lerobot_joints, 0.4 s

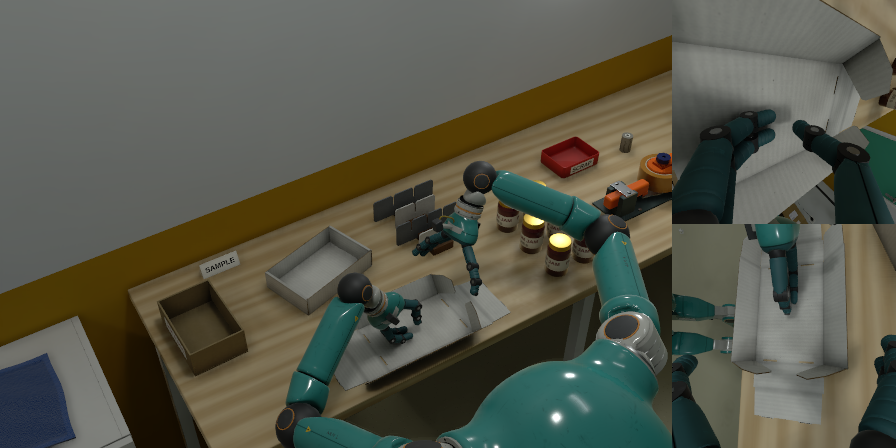R joints 95 65 -40 91 111 -95 54, 523 -148 123, -14 49 -86, 99 1 -15, 126, tips 0 -95 130, 12 99 131, -12 99 131. L joints 86 36 -38 95 -98 83 -28, 517 -49 25, -3 -58 -82, -5 -81 58, 18, tips 0 18 146, 12 -17 147, -12 -17 147. Torso joints 360. Camera -514 709 1444, 66 -37 -65, -54 -84 -6
{"right_j1.pos": 94.5, "right_j2.pos": 64.8, "right_j3.pos": -39.7, "right_j4.pos": 91.1, "right_j5.pos": 111.4, "right_j6.pos": -95.0, "right_j7.pos": 53.6, "right_grip.pos": 100, "right_thumb_x.pos": 0.0, "right_thumb_y.pos": -95.4, "right_thumb_z.pos": 129.8, "right_index_x.pos": 11.5, "right_index_y.pos": 99.3, "right_index_z.pos": 130.9, "right_middle_x.pos": -11.5, "right_middle_y.pos": 98.7, "right_middle_z.pos": 130.9, "left_j1.pos": 85.6, "left_j2.pos": 35.8, "left_j3.pos": -37.6, "left_j4.pos": 95.1, "left_j5.pos": -98.4, "left_j6.pos": 83.4, "left_j7.pos": -28.0, "left_grip.pos": 14, "left_thumb_x.pos": 0.0, "left_thumb_y.pos": 18.0, "left_thumb_z.pos": 145.5, "left_index_x.pos": 11.5, "left_index_y.pos": -16.9, "left_index_z.pos": 146.6, "left_middle_x.pos": -11.5, "left_middle_y.pos": -16.9, "left_middle_z.pos": 146.5, "t1.pos": 360.4}

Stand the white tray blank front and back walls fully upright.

{"right_j1.pos": 93.5, "right_j2.pos": 64.2, "right_j3.pos": -40.1, "right_j4.pos": 90.3, "right_j5.pos": 110.5, "right_j6.pos": -94.3, "right_j7.pos": 52.3, "right_grip.pos": 100, "right_thumb_x.pos": 0.0, "right_thumb_y.pos": -101.6, "right_thumb_z.pos": 125.9, "right_index_x.pos": 11.5, "right_index_y.pos": 102.4, "right_index_z.pos": 128.6, "right_middle_x.pos": -11.5, "right_middle_y.pos": 102.0, "right_middle_z.pos": 128.5, "left_j1.pos": 84.4, "left_j2.pos": 35.4, "left_j3.pos": -38.4, "left_j4.pos": 94.0, "left_j5.pos": -99.3, "left_j6.pos": 82.6, "left_j7.pos": -29.1, "left_grip.pos": 34, "left_thumb_x.pos": 0.0, "left_thumb_y.pos": 18.0, "left_thumb_z.pos": 145.7, "left_index_x.pos": 11.5, "left_index_y.pos": -40.0, "left_index_z.pos": 150.7, "left_middle_x.pos": -11.5, "left_middle_y.pos": -42.1, "left_middle_z.pos": 150.6, "t1.pos": 359.7}
